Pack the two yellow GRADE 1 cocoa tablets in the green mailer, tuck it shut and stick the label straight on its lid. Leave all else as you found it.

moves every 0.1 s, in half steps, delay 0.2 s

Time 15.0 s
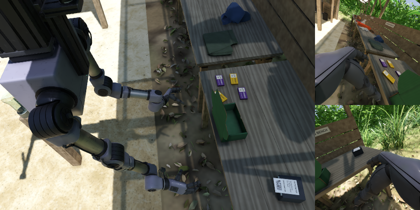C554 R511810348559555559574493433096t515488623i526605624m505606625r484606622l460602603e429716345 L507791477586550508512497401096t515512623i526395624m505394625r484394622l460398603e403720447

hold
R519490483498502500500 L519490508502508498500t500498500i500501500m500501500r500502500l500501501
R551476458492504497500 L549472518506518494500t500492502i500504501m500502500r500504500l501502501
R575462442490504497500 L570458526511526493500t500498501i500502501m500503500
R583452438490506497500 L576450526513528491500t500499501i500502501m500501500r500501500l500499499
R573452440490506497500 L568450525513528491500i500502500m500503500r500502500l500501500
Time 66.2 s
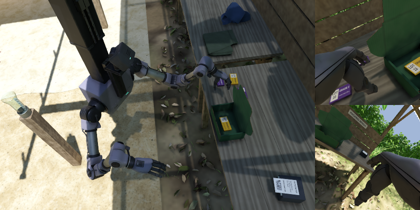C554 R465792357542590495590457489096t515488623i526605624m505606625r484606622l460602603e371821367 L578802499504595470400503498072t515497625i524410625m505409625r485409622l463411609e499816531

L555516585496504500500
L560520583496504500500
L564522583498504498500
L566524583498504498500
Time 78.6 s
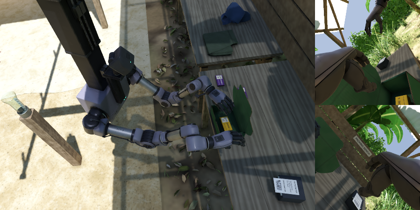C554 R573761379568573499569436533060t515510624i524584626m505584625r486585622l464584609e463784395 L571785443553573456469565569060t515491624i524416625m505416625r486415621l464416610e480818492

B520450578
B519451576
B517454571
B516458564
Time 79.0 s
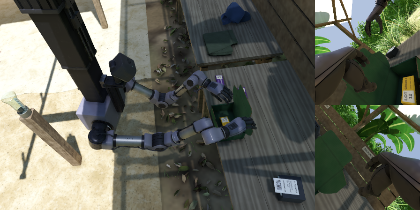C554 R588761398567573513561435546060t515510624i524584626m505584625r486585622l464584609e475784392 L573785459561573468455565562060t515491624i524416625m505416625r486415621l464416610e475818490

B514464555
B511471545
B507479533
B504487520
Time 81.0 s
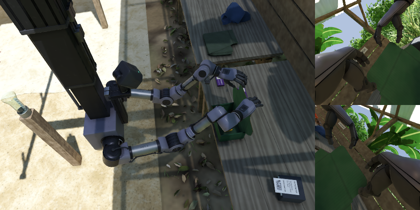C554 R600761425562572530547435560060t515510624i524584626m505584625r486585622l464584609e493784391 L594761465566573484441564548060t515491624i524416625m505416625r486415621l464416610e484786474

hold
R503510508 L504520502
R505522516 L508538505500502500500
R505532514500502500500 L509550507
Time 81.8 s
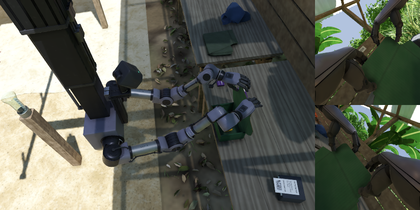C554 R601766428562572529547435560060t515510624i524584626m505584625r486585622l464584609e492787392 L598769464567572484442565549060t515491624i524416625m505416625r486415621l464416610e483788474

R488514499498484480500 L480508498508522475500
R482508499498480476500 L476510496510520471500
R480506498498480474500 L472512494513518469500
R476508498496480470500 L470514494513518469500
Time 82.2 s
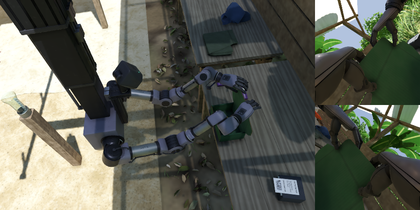C554 R601771428565568532539433563060t515509624i524584626m505584625r486585622l464584609e491792390 L596771463575562478459570559060t515491624i524415625m505416625r486415621l464416610e481796478

R474510500495480465500 L472514494513518469500i500502501
R472510500495482465500t499502500 L476516496515518467500
R472510498495482465500 L480516496517520467500t499499500
R474510498495482465500 L484518497517520467500i500503500
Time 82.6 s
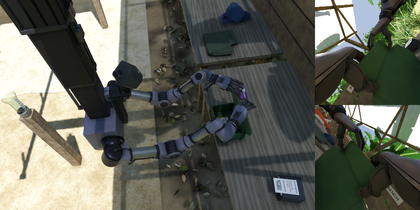C554 R596772428573555540516429569061t515508624i524584626m505584625r486585622l464584609e489800386 L590772462584546473483571568061t516491624i524415625m505416625r486415621l464416610e477804481

R480512496493480465500 L490520497516520469500t498499500
R486512499491480465500 L492520499518520469500i500503500
R490514497491480467500 L494518500518518469500i500503500
R490512499491482467500 L498520500518514469500
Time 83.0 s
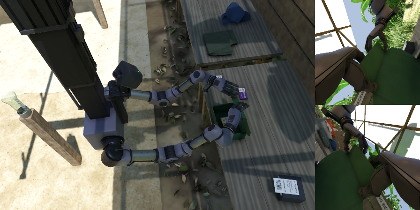C554 R591773428579538548489432572060t515510624i524584626m505584625r486585622l464584609e486807381 L587774461589530466508564576060t515490624i524415626m505416625r486415621l464416610e475807487

R492514497491482467500 L500522498521510468500
R496518500489488467500 L502524498520506470500
R500518500487492467500 L504524498516504473500
R500520502488496469500 L504520498510502481500
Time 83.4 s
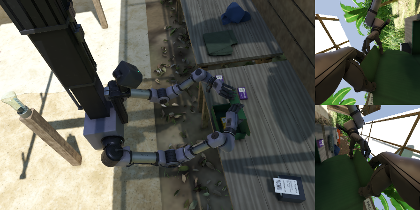C554 R589776428580522556464443574060t515510624i524584626m505584625r486585622l464584609e487807375 L586777461591514460528550582058t514489624i524417626m505416625r486415621l464416610e475806491

R502518500490496471500 L504518498505500488500
R502516500494500479500 L504516498503498492500t501502501
R502510500499502488500 L504516498502498494500i500500499
R502512502501502492500t500499500 Lt501502500
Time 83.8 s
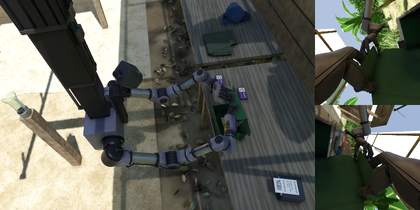C554 R590779428581508558450459576059t515510624i524584626m505584625r486585622l464584609e488807373 L586779461592503460536539585057t514489624i524417626m505416625r486415621l464416610e475806492

R502510500500502494500
R502506500500502496500i500499499
L500504500500500500500i500499501
hold
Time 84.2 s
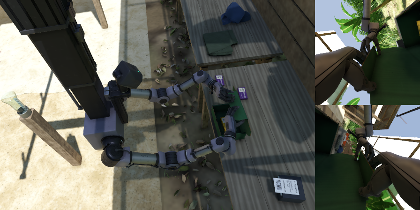C554 R590781429582502557448463577059t515510624i524584626m505584625r486585622l464584609e487808373 L587781461592501461536537586058t515490625i524417625m505416625r486415621l464416610e475806492

Rt501499500
Lt500499500
R502496494501500508500t501498500l500501500 L502496504497500508500t500500499i500499500l500499500
R505486484504500520500 L503486514492498521500t500500499
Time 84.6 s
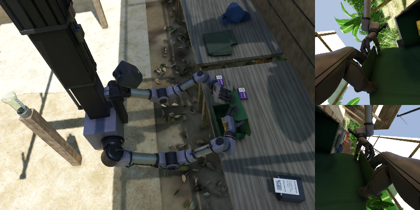C554 R590781429583501556448463577059t515510624i524584625m505584625r486585622l464584609e487808373 L587781461592500461536537586060t515491624i524416626m505416625r486415621l464416610e475807492

R508478477508502531500t500497500i500500501m500501500r500501500 L506478523488498529500t500501500i500499500m500499500r500499500
R510476473509504535500t500499500 L508476525485498533500
R510478471507504533500t499499500l500501500 L506478529486500531500t500501501i500499500m500498500l500499500
R507478466508502531500m500501500r500501500 L501478536488500529500m500499500
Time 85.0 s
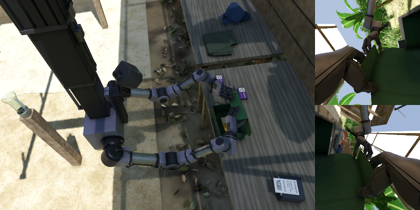C554 R591779426582510556454454576062t516509624i524586625m505584625r486585622l464585609e488807372 L587779463592510461530546584061t515491624i524414626m505416625r486415621l464415610e475805493

R502484448506502521500t500498500i500502500m500502500r500502500l500499501 L494484552491500517500t500503500i500498500m500498500r500498500l500499500
R496496423504500502500t500498500m500502500r500502500l500499501 L482494573496498502500m500498500l500498500
R492510421497500490500t500497500i500504500m500504500r500503500l500501500 L478510576505500490500t500504500i500497500m500496500r500496500l499497499
R491518437487500483500t500496500i501505499m500505500r500504500l499504499 L479520559515502487500t500504500i500496500m500496500r500496500l499497499
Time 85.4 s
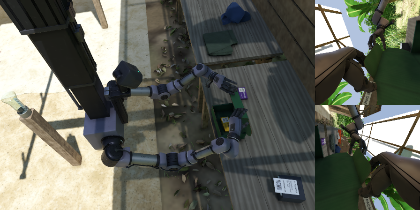C554 R593775418580524555466442574063t515508624i524586626m505586625r486586622l464586609e489805368 L588775471588524460520558579064t515492625i524413626m505414625r486414621l464414610e476801497

R495526465479498482500m500503500 L489524533523502486500i500497500
R499532486474498480500t500494500i501506499m500505500r500506500l499506498 L497530514529502486500t500505500i500495500m500495500r500495500l499494498
R500534496472498480500t500497500i500502500m500502500r500503500l499503499 L500536504531502484500t500503500i500497500m500497500r500497500
R500536500470498480500t500495500i500504501m500505500r500505500l499505498 L500536500533502485500t500506500i500495500m500494500r499494500l498493497
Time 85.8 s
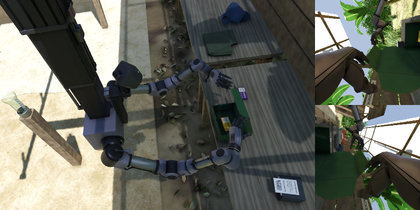C554 R591778405582520554461451578073t515504624i525591625m505591625r485590622l463589609e488806359 L584778483590520462525549584072t515497624i524409626m505410625r485410621l463413610e473801505

R500536500470498480500t500495500i500504501m500506500r500505500l499505498 L498536500533502487500t500505500i500495500m500495500r500495500l499495498
R500536500470498480500m500505500 L498534500533502487500
R498536500470498480500 L500536500533500487500t500502500m500498500r500498500
R498534500471498482500 L500536500533500487500
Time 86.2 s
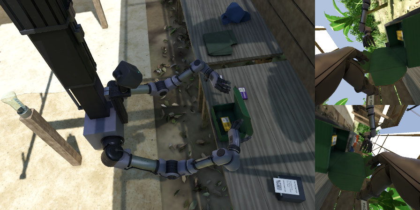C554 R591786404584519551453478586086t515497624i525598626m505597625r485597622l462596606e488807360 L584786484592519465531522593086t515504624i525402626m505403625r485403621l462406607e474802504

R500528500477500486500 L498530500527502488500
R500514500489500493500
hold
hold
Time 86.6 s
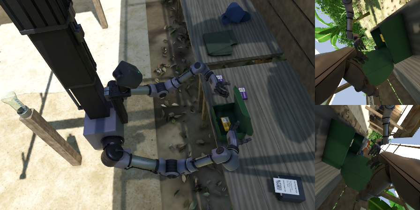C554 R591792404586517548451498587088t515495624i525598626m505598625r485598622l461597606e487808361 L584792484593517468532501595089t515505624i525401626m505402625r485402621l462404606e473804503

hold
R525506512 L527506488
R548510526500502500500 L552510478500498500500
R562508531 L564508473
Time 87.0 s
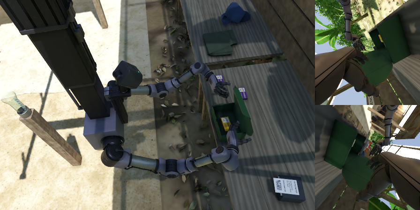C554 R591793404586517548451500587088t515495624i525598626m505598625r485598622l461597606e487808362 L584793484593517468532500595089t515505624i525401626m505402625r485402621l462404606e473804503

R556508529500502500500 L560506477
R532508525 L538508477
R508506521500502500500 L516506477
R491504515498506500500 L500508480500494502500
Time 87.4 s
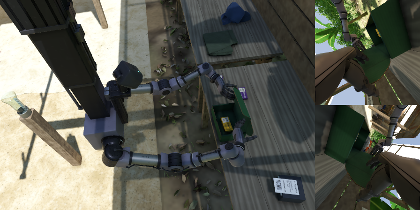C554 R602795410586517548452500588088t515495624i525598626m505598625r485598622l461597606e493795367 L595794480594517469532500595089t515505624i525401626m505402625r485402621l462404606e481789498

R485502511498514502500i500501500 L489504485500484502500i500499500r500501500
R485502507500518502500t500501500r500498500l500498501 L483504487500478500500t500498500r500502500l500501501
R483502507502520500500t500506501i500498500m500498500r500495500l501496502 L479502486500478500500t501493501i500502500m500501500r500505500l501504502
R484502505502522498500t501512502i500495501m500497500 L481502488500478500500t501487502i500505501m500503500
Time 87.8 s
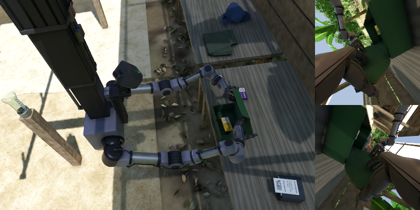C554 R602795413588518543456501590089t515495624i525599626m505598625r485598622l461597606e492798370 L597795476595518474527500596090t514506624i525401626m505402625r485402621l462404606e480792494

R483502507500522498500t501514502i500494501m500497500 L483502489500478500500t501486503i500506501
R483502509500520500500 L485504487498478500500t500489502i500503501
R481502511500518500500 L483502487498480500500t500489502i500502500
R479502510500516500500 L483502485498484500500t501492501i500499500
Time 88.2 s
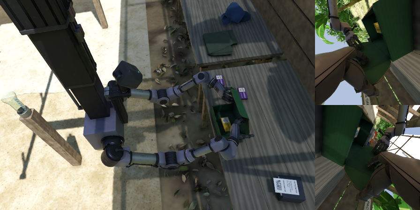C554 R599796413594517530470500595084t515497624i525595627m505596625r485594622l462593608e486810374 L593796475598518489511499599084t515503625i525405627m505404625r485406621l462407608e475808489

R479502510502512500500 L481502486500488500500t501491501i500501500
R485500507t500509501i500498500m500497500r500498500l500498501 L489502491
Rt500508500 Lt501492501i500503500m500502500r500502500l500501500
Rt501507500r500498500 L500500498t501493500
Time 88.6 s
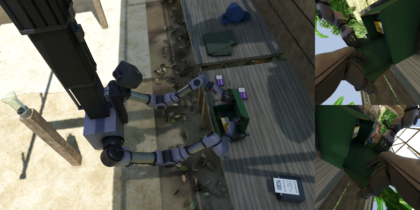C554 R595796414597517519481500598077t515502625i525593627m505595625r485593622l462593608e481816380 L589796473598518500500500600078t514498625i525406627m505404625r485406621l462408608e470815482

Rt501507500i500498500m500498500r500498500l500498501 Lm500502500l500501500
Rt500507500i500497500m500497500r500497500l501497501 Li500501500m500502500r500502500l500501501
R500500500t500507500i500497499r500497500 L500500500t500495500i500502500m500503500r500503500l500502501
R500500500t500507500i500497499m500497500r500497500l501497501 L500500500t500494500i500503500m500503500l501503501
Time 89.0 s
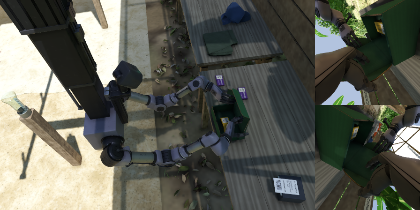C554 R595796414597517518482500598069t515507625i524590627m505592625r485591622l463590609e480817381 L589796473598518501499500600070t515493625i524409627m505406625r485408621l463409608e470816482

Rt501507500i500497500m500497500r500496500l501497500 Lm500503500r500503500
Rt501508499i500497500m500496500r500496500l501496500 Lt500494499i500503499m500503499r500503500l501502501
Rt501508499i500496500m500496500r500496500l501497500 Lt501494499i500503499r500503500l500502500
Rt500508499i500496499m500496500r500496500l501497500 Lt501493499i500504499m500504500r500503500l501504500
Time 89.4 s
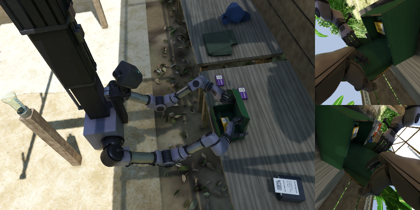C554 R595796414597517518482500598062t515510625i524586626m505589625r486587622l464586610e480817380 L589796473598518501499500600065t515491625i524412627m505410625r485411621l463412609e470816482

R500502504t499494500i500501499m500499500r500501500l500502500 Lt501492499i500505499m500506500r501506500l501506500
R497502508t499492500 L498502498t500506500i500499500m500502501r500500501l500499500
R493502511500502500500t500498500i500497500m500497500r500497500l500498500 L492502495500498500500t500503500i500501500m500501500r500502500l500501500
R485502511t501500500m500495500 L485502491500496500500i500504500m500503500r500504500l501503500
